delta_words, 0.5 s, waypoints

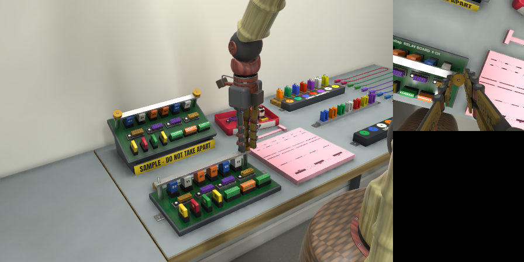R 110 496 874, 0 100 -1, 64 1 76, 24. Base. Camera 589, -3 46 89, 100 6 0

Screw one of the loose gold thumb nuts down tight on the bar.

R right 0 cw 10 close 10 B500500500
